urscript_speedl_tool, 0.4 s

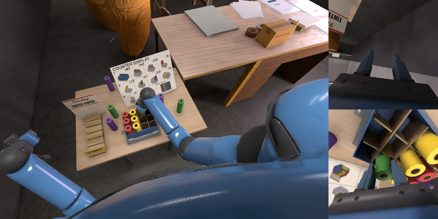R -143 768 442, -27 95 13, -44 0 -90, 40. L -581 566 197, -62 60 50, -63 0 -78, 47. Base. Camera 1755, 0 86 51, 100 0 0

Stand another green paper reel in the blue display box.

speedl(in_tool([0.001, 0.001, 0.000, 0.00, 0.00, 0.00]), a=5) # right
rq_move(106) # right
speedl(in_tool([0.000, 0.000, 0.000, 0.00, 0.00, 0.00]), a=5) # left
rq_move(128) # left
set_base([0.000, 0.000, 0.000])
